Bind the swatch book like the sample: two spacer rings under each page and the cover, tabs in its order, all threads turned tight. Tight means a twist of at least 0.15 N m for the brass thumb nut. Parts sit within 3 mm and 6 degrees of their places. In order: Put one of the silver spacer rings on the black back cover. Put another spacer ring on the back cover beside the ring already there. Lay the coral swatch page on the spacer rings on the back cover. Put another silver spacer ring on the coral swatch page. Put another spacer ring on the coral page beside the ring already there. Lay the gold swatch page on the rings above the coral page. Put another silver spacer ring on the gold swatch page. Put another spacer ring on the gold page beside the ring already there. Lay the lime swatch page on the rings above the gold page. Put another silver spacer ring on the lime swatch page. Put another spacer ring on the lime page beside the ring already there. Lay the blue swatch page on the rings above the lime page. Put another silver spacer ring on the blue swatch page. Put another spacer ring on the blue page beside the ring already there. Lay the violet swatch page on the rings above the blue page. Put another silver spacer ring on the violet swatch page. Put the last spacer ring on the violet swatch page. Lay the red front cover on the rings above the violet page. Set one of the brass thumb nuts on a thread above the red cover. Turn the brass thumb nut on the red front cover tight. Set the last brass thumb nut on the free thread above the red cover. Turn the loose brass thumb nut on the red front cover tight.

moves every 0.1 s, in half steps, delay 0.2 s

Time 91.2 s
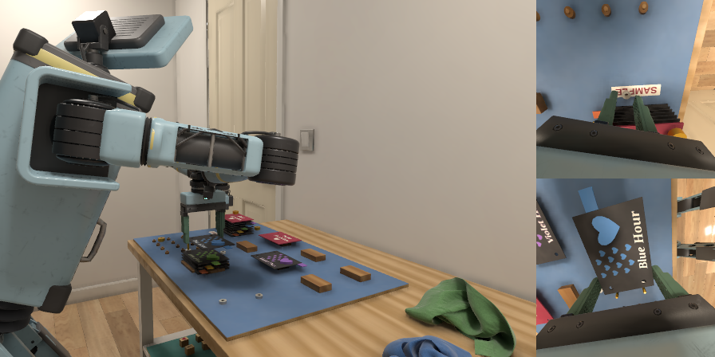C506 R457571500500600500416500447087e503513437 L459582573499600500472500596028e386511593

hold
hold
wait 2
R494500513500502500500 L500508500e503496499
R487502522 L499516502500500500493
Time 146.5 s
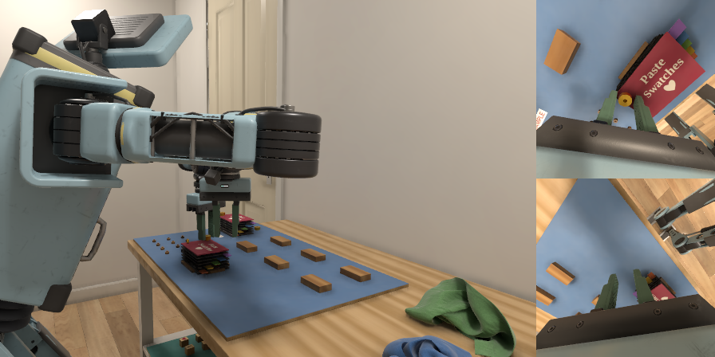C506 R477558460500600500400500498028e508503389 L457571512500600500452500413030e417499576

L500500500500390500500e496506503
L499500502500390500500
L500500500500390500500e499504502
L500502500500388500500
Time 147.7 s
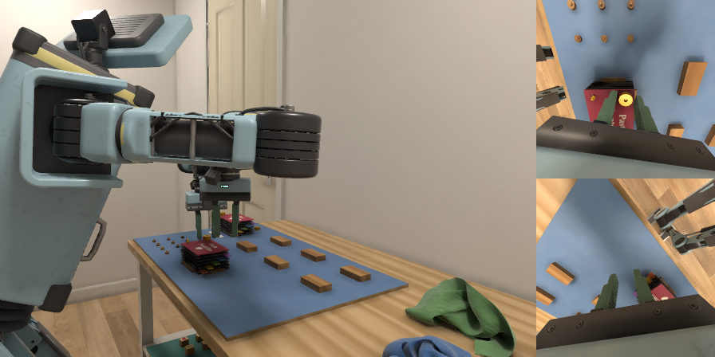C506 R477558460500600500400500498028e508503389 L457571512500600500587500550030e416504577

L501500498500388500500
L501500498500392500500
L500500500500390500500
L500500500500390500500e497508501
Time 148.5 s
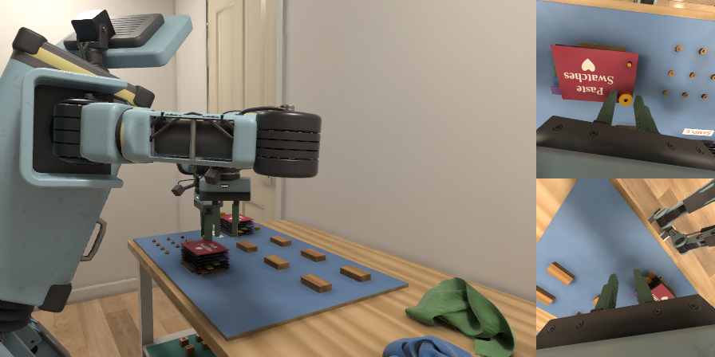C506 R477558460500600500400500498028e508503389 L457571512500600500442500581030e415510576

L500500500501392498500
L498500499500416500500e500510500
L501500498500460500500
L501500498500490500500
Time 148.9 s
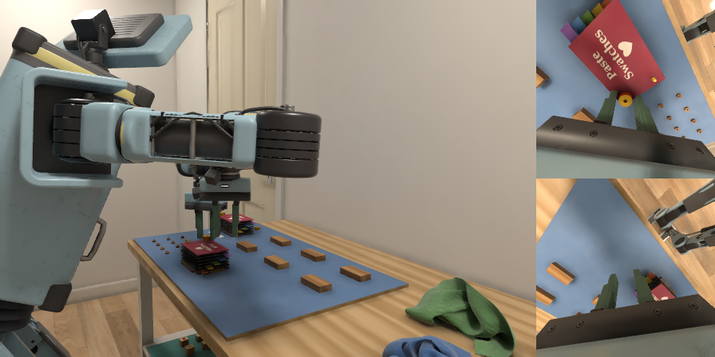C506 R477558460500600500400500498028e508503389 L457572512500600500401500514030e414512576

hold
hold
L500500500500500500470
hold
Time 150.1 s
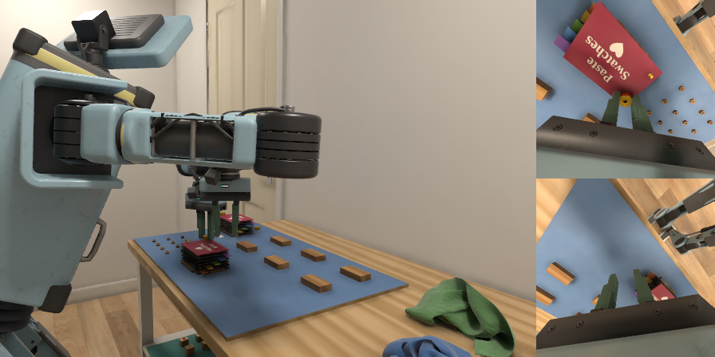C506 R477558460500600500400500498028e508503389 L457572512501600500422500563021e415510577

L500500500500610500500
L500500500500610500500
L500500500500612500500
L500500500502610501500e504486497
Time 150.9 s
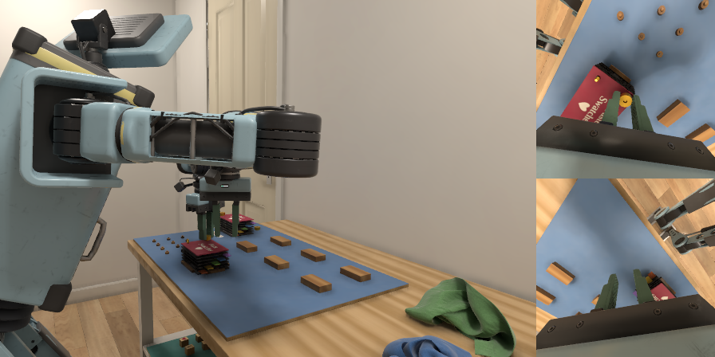C506 R477558460500600500400500498028e508503389 L457572512501600500571500571021e415505577

L501500498500612500500
L501500498500610500500
L499500497502612501500e504488497
L499500497502612501500
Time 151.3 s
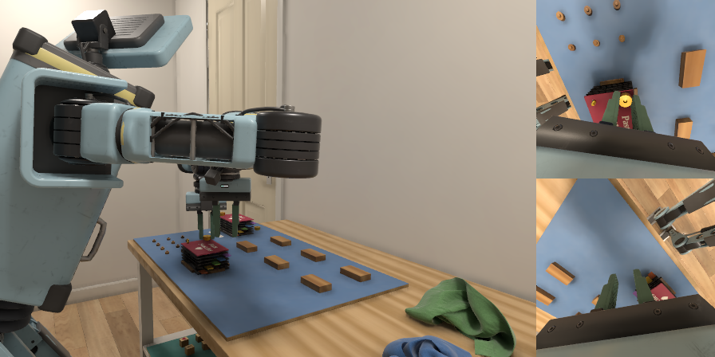C506 R477558460500600500400500498028e508503389 L457572512501600500600499495020e416503576

L498500499499612502500
L498500499499610502500e503492499
L498500499500610500500
L498500499500610500500
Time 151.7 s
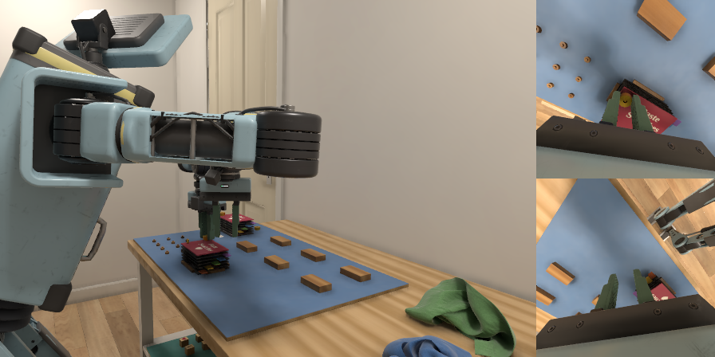C506 R477558460500600500400500498028e508503389 L457572512501600500563500422020e416501576

L498500499500610500500e501490498
L498500499499610502500
L498500499500610500500
L498500499500608500500
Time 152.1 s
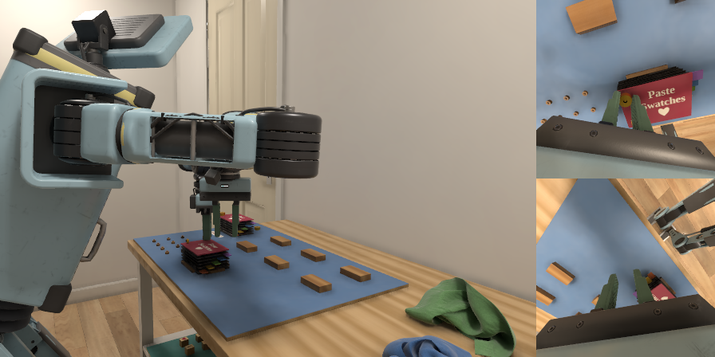C506 R477558460500600500400500498028e508503389 L457572512501600500495500400020e417500576

L498500499500584500500
L500500500500540500500
hold
hold
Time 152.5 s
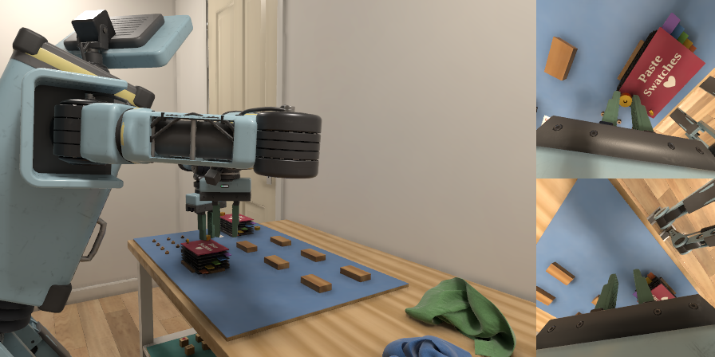C506 R477558460500600500400500498028e508503389 L457572512501600500433500426020e417499576

L500500500500500500510
hold
hold
hold
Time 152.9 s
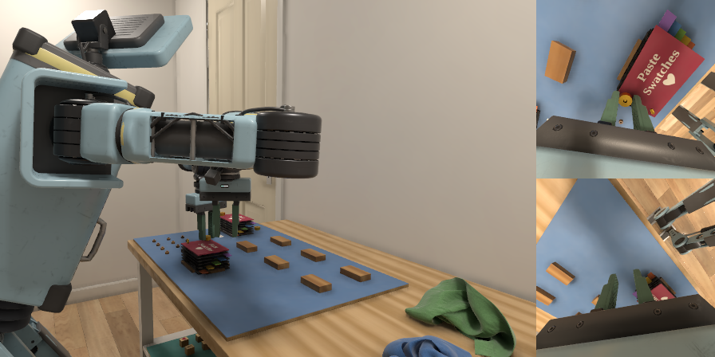C506 R477558460500600500400500498028e508503389 L457572512500600500432500426030e417499576

L500500500500492500500
L499500502500454500500e500494500
L499500502500414500500
L500500500500396500500
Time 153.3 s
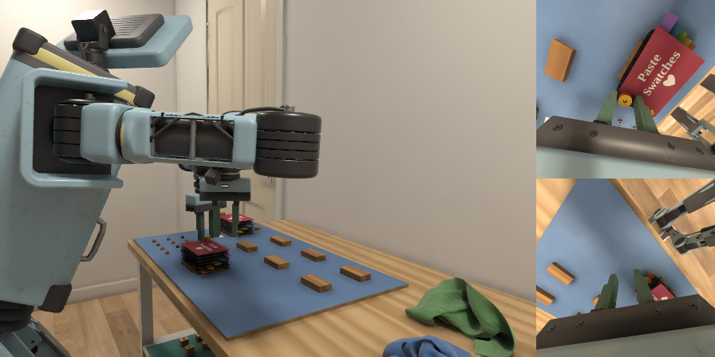C506 R477558460500600500400500498028e508503389 L457572512500600500444500417030e417499576

L500500500500390500500e500506500
L500500500500390500500
L500500500500392500500
L499500502500390500500e496506503
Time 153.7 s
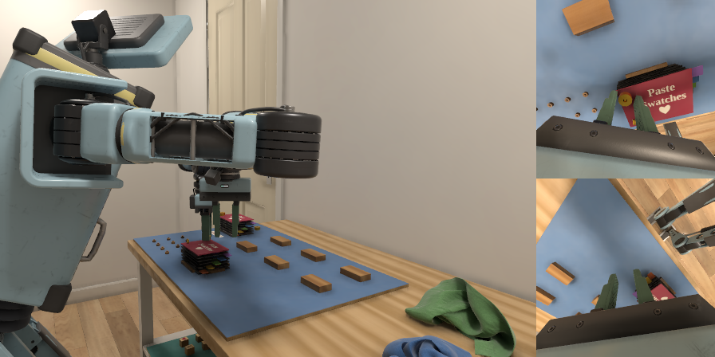C506 R477558460500600500400500498028e508503389 L457572512500600500522500402030e417500576

L501500503500388500500
L500500500500388500500
L500500500500390500500e500506500
L500500500500392500500
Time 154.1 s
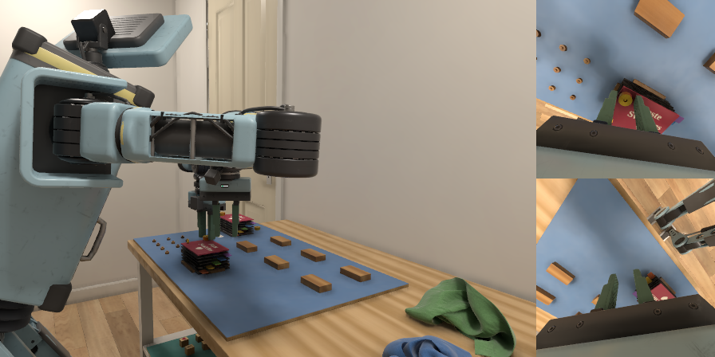C506 R477558460500600500400500498028e508503389 L457572512500600500582500442030e416501576

L498500499500390500500
L498500499500390500500e500506500
L500500500500390500500
L500500500500390500500
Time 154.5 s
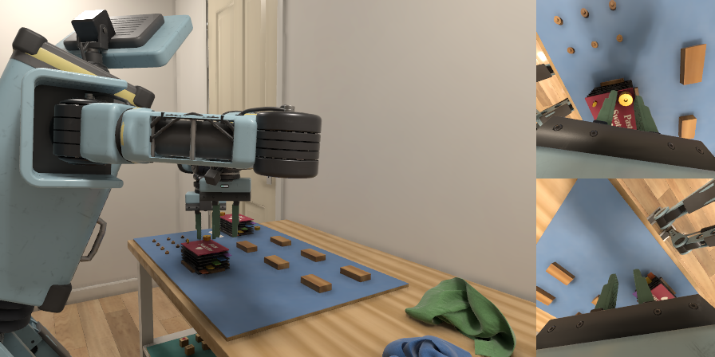C506 R477558460500600500400500498028e508503389 L457572512500600500595500531030e416504576

L500500500500390500500e498508499
L498500499500390500500
L501500498500390500500
L500502500500390500500e500510500
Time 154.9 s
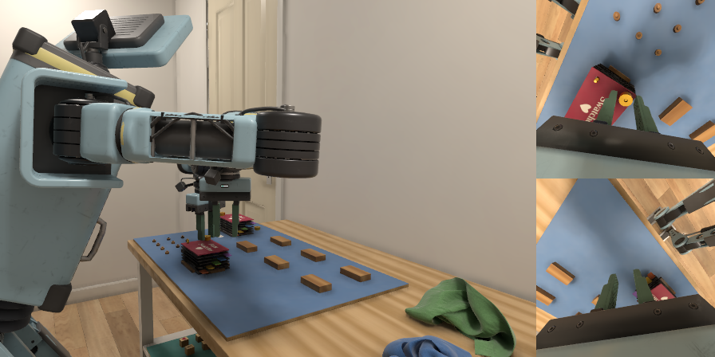C506 R477557460500600500400500498028e508503389 L457571512500600500541500591030e415506577

L500500500500392500500
L498500499500390500500
L501500498500388500500e498510499
L500500500500390500500
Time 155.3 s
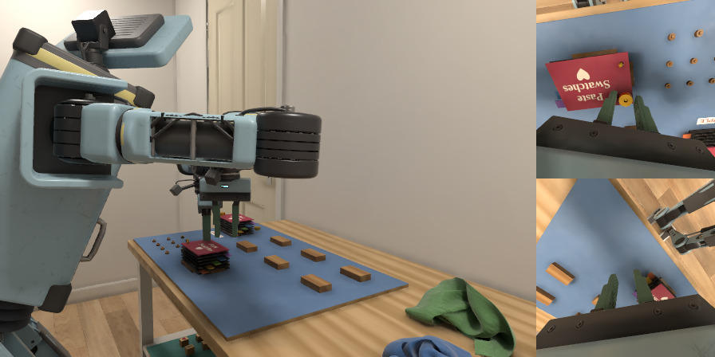C506 R477558460500600500400500498028e508503389 L457572512500600500460500592030e415509577

L500500500500392500500
L500502500500392500500e501510498
L500500500501398498500
L501500498501436498500
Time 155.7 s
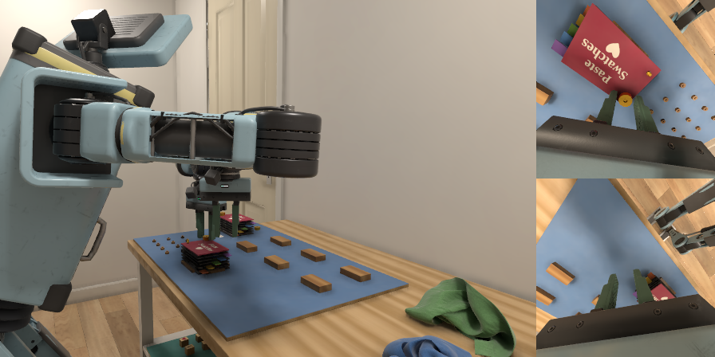C506 R477558460500600500400500498028e508503389 L457572512500600500405500533030e415511576

L500500500500478500500
L500500500
hold
L500500500500500500470
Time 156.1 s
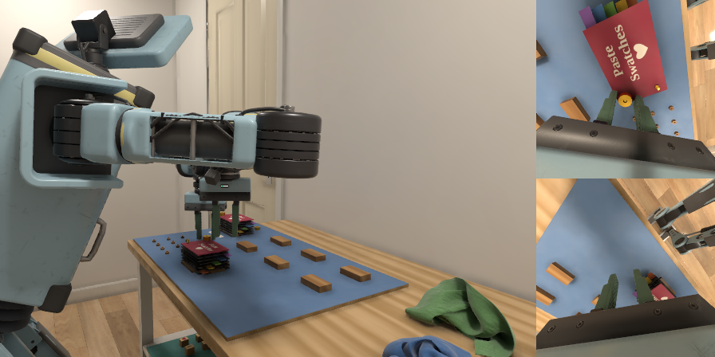C506 R477558460500600500400500498028e508503389 L457572512500600500400500504030e415512576

hold
hold
hold
L500500500500508500500
L498500499500546500500
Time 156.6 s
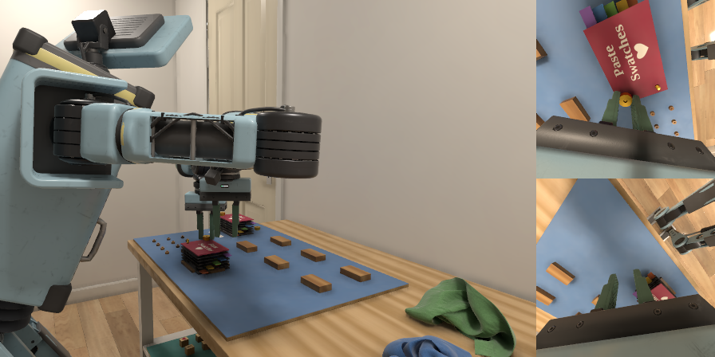C506 R477558460500600500400500498028e508503389 L457572512500600500400500504021e415512576

L498500499500586500500
L500500500500604500500e502484501
L500500500500610500500
L500500500500612500500
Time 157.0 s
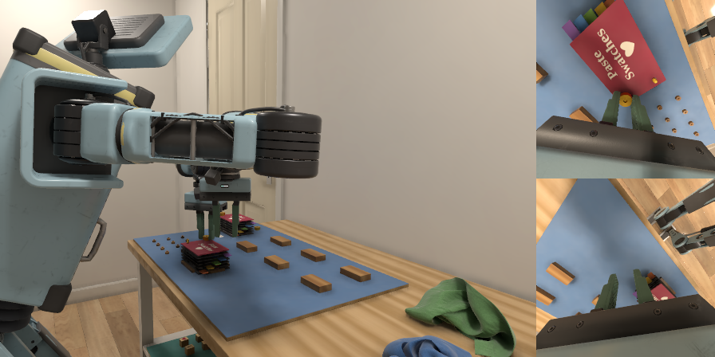C506 R477558460500600500400500498028e508503389 L457572512500600500411500546020e415510577

L500500500500612500500e503486499
L500500500500610500500
L500500500500610500500
L500500500500610500500
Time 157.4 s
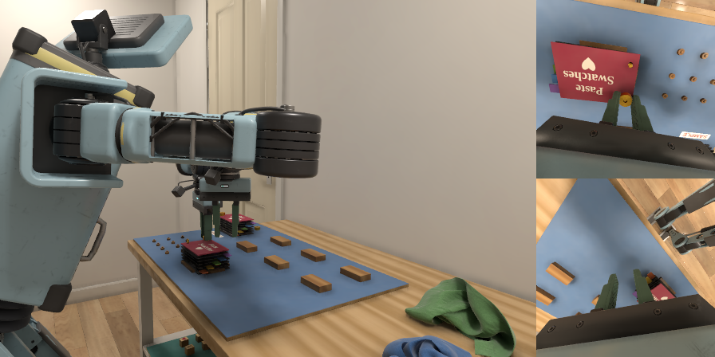C506 R477558460500600500400500498028e508503389 L457572512501600500475500597020e415507577

L500500500500610500500e506482496
L500500500502610501500
L501500498502610501500
L501500498500612500500
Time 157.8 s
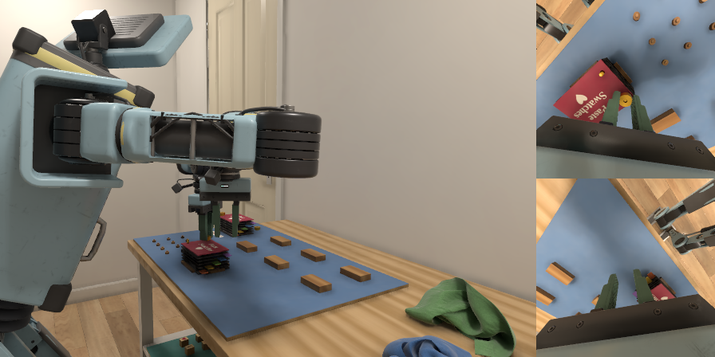C506 R477558460500600500400500498028e508504389 L457572512501600500555500584020e416505577

L500500500500612500500
L500500500500610500500e504486497
L500500500500610500500
L500500500500610500500
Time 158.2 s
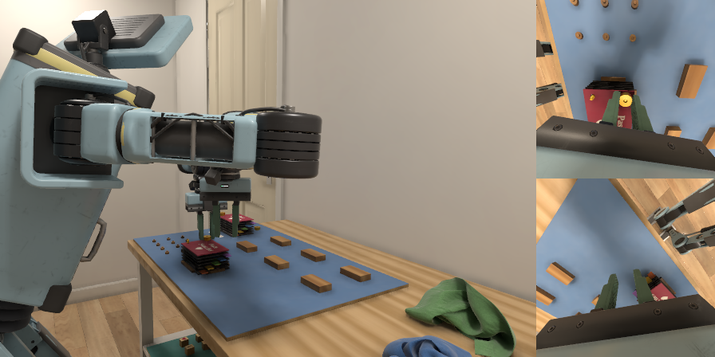C506 R477558460500600500400500498028e508504389 L457572512501600500599499516020e416503576

L500500500502610501500
L498500499502612501500
L497500501500610500500e501488498
L497500501500610500500
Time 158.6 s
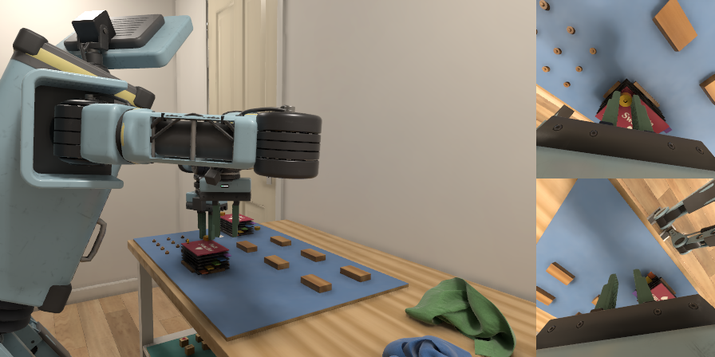C506 R477558460500600500400500498028e508504389 L457572512500600500578500438020e416502576

L498500499500610500500
L500500500500612500500
L500500500500610500500e504490496
L500500500502608501500
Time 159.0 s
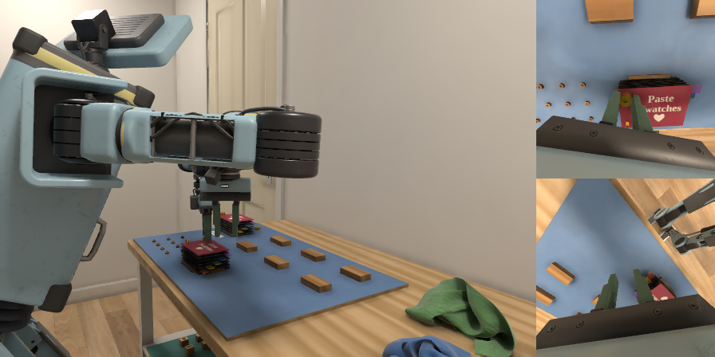C506 R477558460500600500400500498028e508503389 L457572512501600500506500400020e417500576

L498498499502602501500
L500498500500564500500
L500500500500524500500
L500500500500486500500
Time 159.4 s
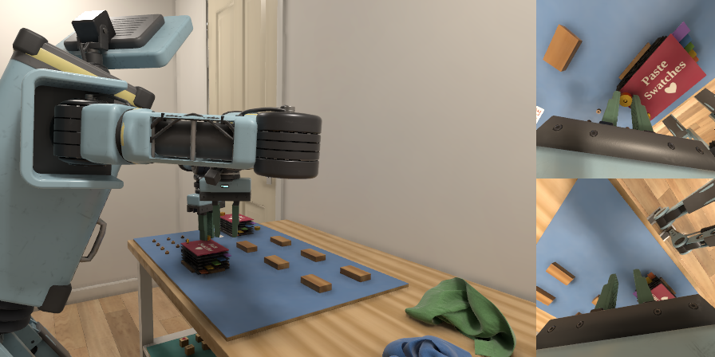C506 R477558460500600500400500498028e508504389 L457572512500600500436500423020e417499575

hold
hold
hold
hold
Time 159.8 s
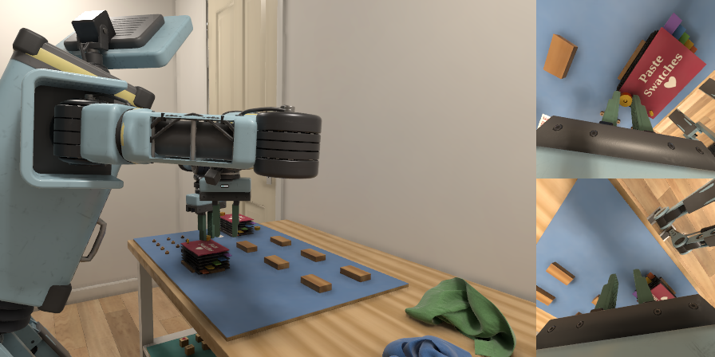C506 R477558460500600500400500498028e508504389 L457572512500600500438500421020e417499575

L500500500500498500510
hold
hold
hold
L500500500500498500500
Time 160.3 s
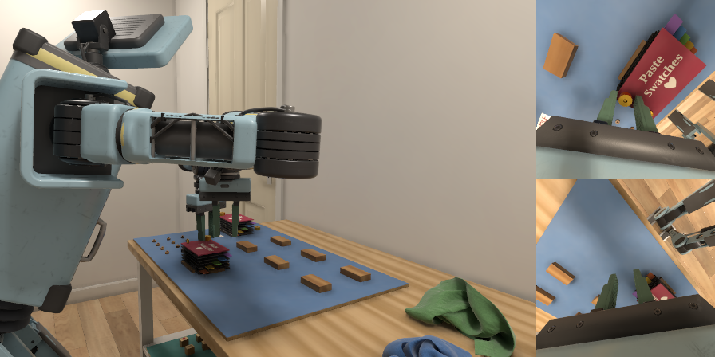C506 R477558460500600500400500498028e508504389 L457572512500600500439500421030e417499575

L500500500500468500500
L500500500500428500500
L500500500500402500500e499502502
L499500502500394500500
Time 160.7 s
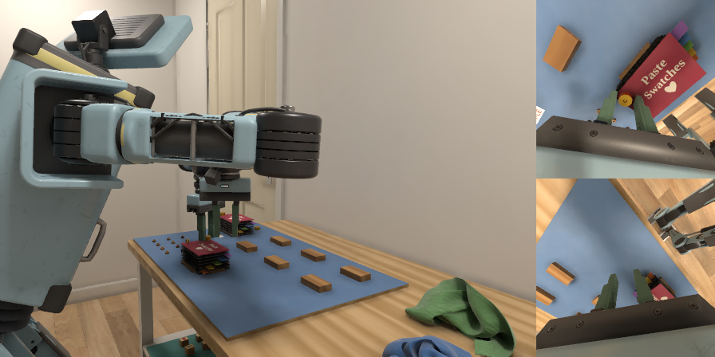C506 R477558460500600500400500498028e508504389 L457572512500600500462500408030e417500576

L499500502500392500500
L500500500500388500500e496504503
L500500500500394500500
L500498500501404498500
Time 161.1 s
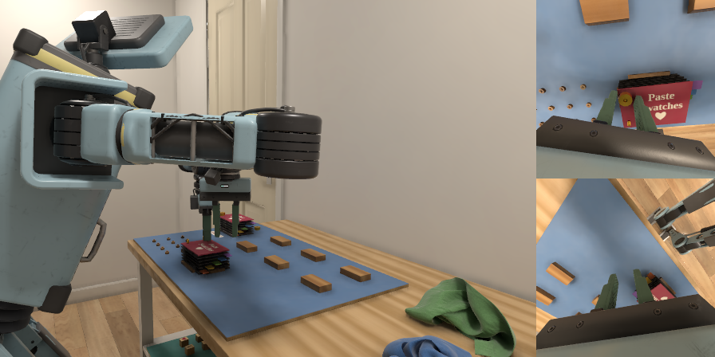C506 R477558460500600500400500498028e508503389 L457572512500600500542500409030e416501576

L500500500500436500500
L500500500500474500500
hold
hold
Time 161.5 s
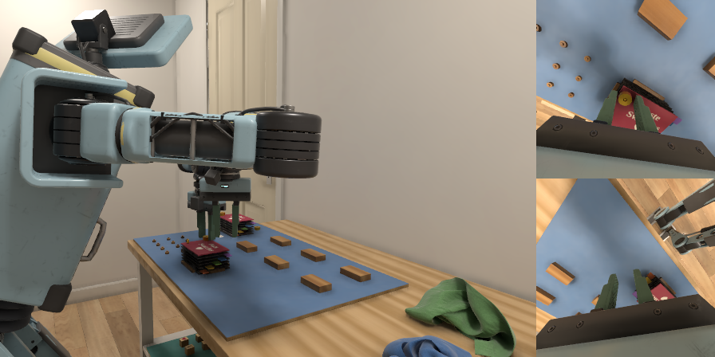C506 R477558460500600500400500498028e508503389 L457572512500600500579500439030e416502576

L500500500500500500470
hold
hold
hold
L500500500500502500500
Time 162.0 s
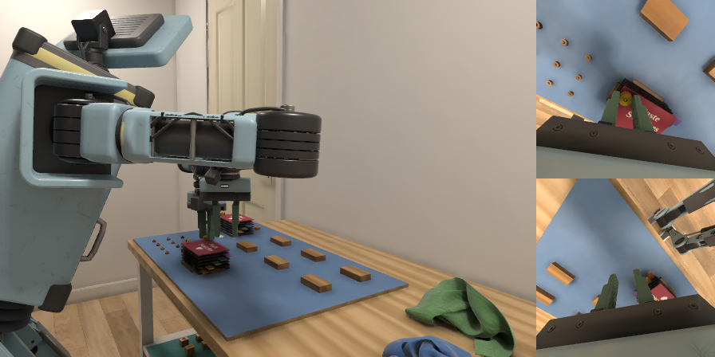C506 R477558460500600500400500498028e508503389 L457572512501600500579500439021e416502576

L500500500500512500500
L500500500500524500500
L500500500500532500500
L500500500500538500500e503490499
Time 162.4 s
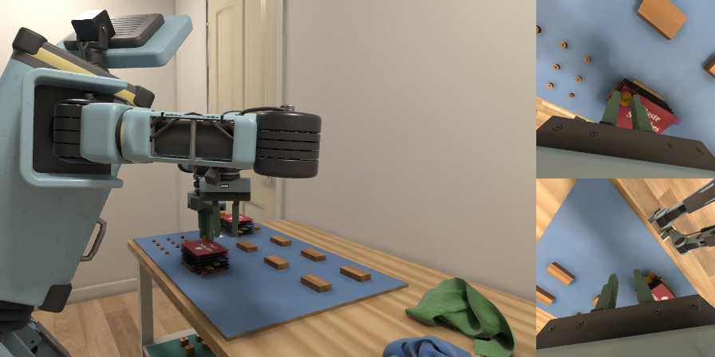C506 R477558460500600500400500498028e508503389 L457572512501600500574500433020e416502576

L500500500500538500500
L500500500500534500500
L500500500500522500500
hold
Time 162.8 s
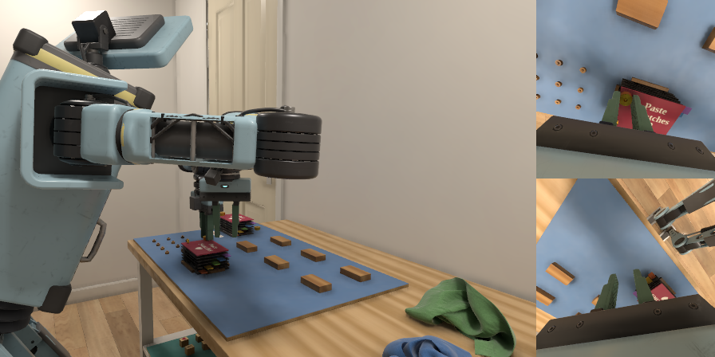C506 R477558460500600500400500498028e508504389 L457572512501600500554500416020e416501576

hold
hold
L500500500500518500500
L500500500500534500500
L500500500502540501500
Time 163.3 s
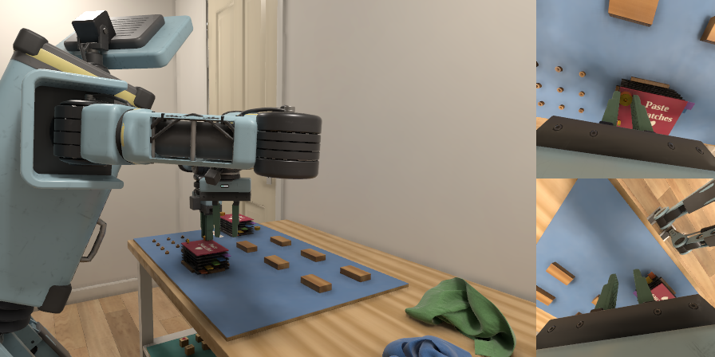C506 R477558460500600500400500498028e508504389 L457572512501600500550500413020e416501576

L500500500502538501500
L498500499500524500500
hold
hold
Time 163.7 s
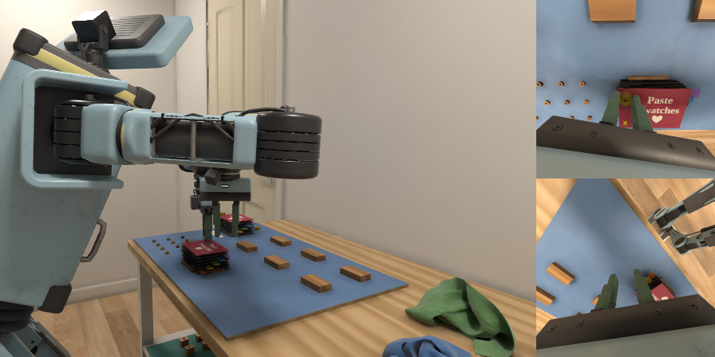C506 R477558460500600500400500498028e508504389 L458572512501600500525500403020e417501576

L497500501499502502516
hold
hold
hold
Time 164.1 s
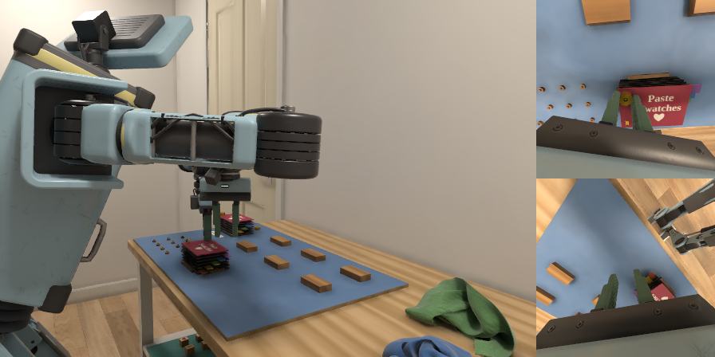C506 R477558460500600500400500498028e508504389 L457572512500600500524500403027e417501576

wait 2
L503484504500494500500
L505470512500488500500
L514466534501482498500
L524474559500478500500e474478521
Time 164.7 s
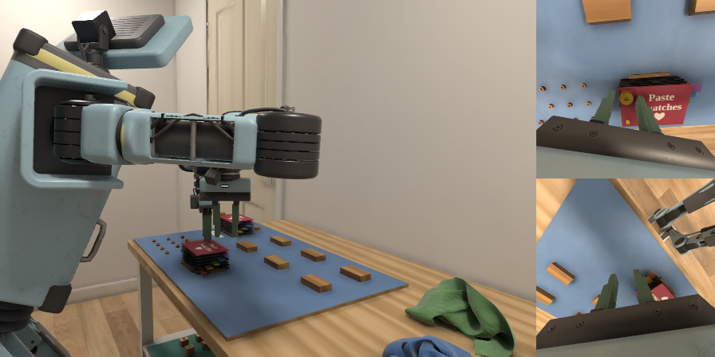C506 R477558460500600500400500498028e508504389 L457571512500600500525500403036e416500576

L533484579500474500500
L538496590500474500500
L537504592502474501500
L537504592502474501500
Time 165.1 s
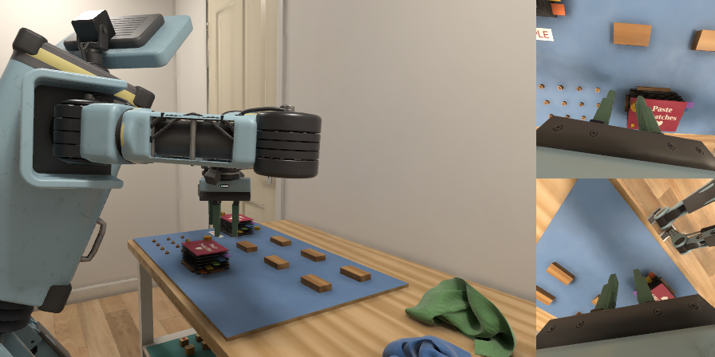C506 R477558460500600500400500498028e508503389 L463565526501600500543500410036e409497582

L539504593500472500500
L537504592500472500500e487502509
L537504592503474499500e494498504
L539502593503474499500
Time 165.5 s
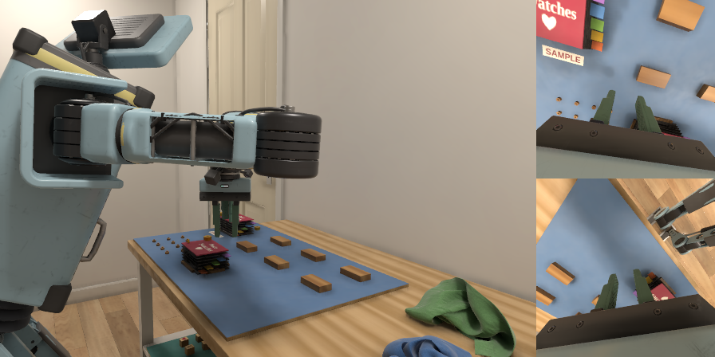C506 R477558460500600500400500498028e508504389 L472565546500600499560500420036e406498584

L538502590501474498500
L537504592501472498500
L537504592502472501500
L538504590502474501500
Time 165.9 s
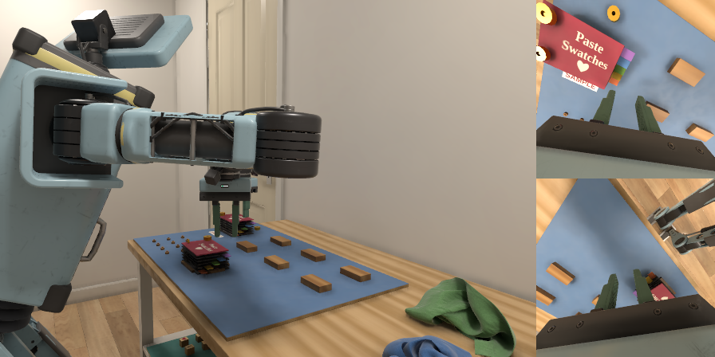C506 R477558460500600500400500498028e508503389 L481566566500600500575500434036e406500584

L537508588503474499500
L534516584503474499500
L524536561503476499500e538522468
L514556534503478499500e530528470
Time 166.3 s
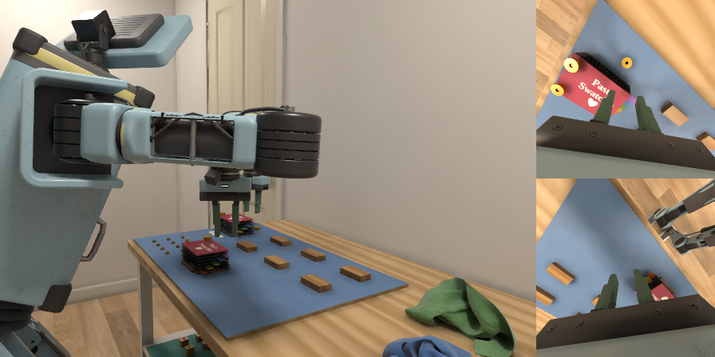C506 R477558460500600500400500498028e508503389 L489568586500600500587500451036e414503578

L508556515501482498500
L504542504501484498500
L500524500502490501500
L501512498
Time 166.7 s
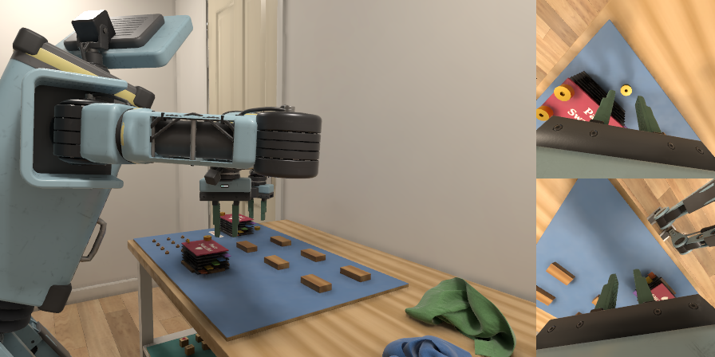C506 R477558460500600500400500498028e508503389 L492577593500600500593500464036e418508574

L500504500
hold
hold
hold
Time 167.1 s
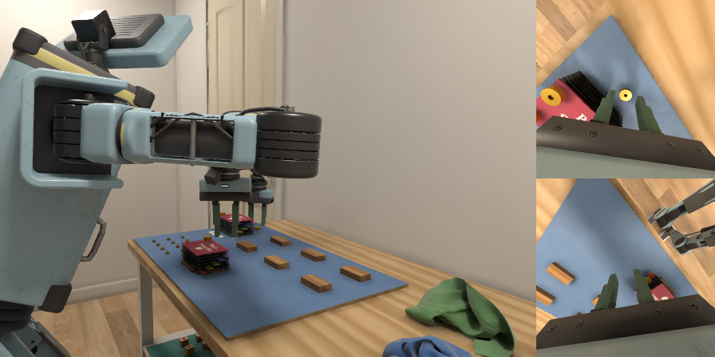C506 R477558460500600500400500498028e508503389 L492581593499600500595501468036e419510572

hold
L502506501
L502514501
L500518500
L499516502500498500492
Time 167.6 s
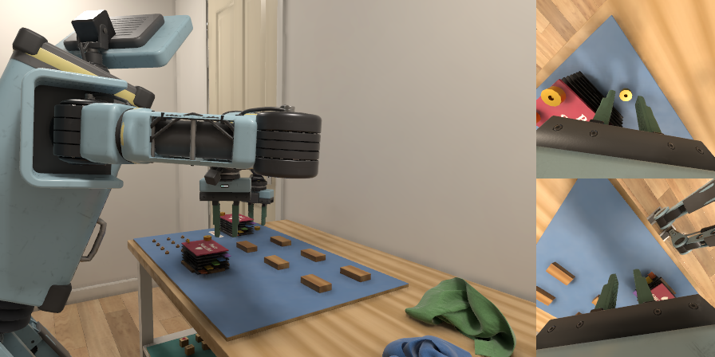C506 R477558460500600500400500498028e508503389 L492582593500600500595501468036e420511572

L500512500
hold
hold
L500500500500500500472
